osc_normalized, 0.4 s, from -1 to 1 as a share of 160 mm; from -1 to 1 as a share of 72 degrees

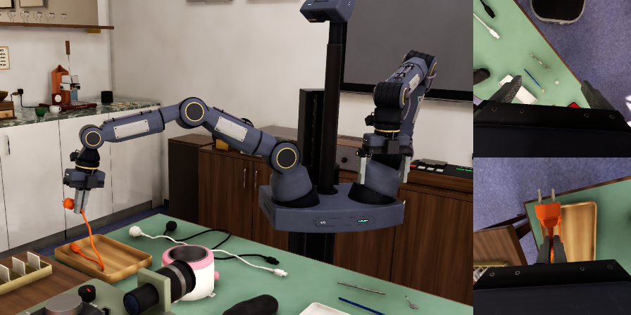R 178 -849 150, 9 -20 -98, -60 77 -21, 5. L 445 -21 300, 0 0 -100, 0 100 0, 110. Camera 1625 -618 657, -96 16 -24, 16 99 2

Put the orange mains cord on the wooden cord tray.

[-0.005, 0.070, -0.209, 0.033, 0.043, 0.155, 0.99, 0.000, 0.000, 0.000, 0.000, 0.000, 0.000, -1.00]
